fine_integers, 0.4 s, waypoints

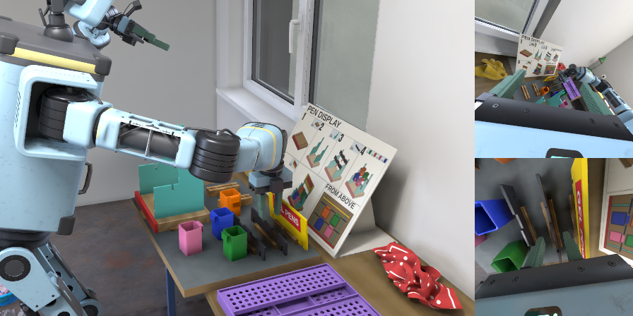R 547 -244 110, 0 -1 -100, 100 0 0, 37. L 391 250 505, 65 -69 -31, -57 -72 40, 110. Base. Camera -66 -1401 804, 38 85 -38, 92 -40 1
54706,-24387,10979,22125,22208,-47,3652,39113,24958,50540,20668,-3974,12337,11000,0,0,0

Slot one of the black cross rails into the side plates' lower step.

54506,-24430,5958,22101,22208,-30,3652,39124,24961,50524,20670,-3973,12335,11000,4,0,0
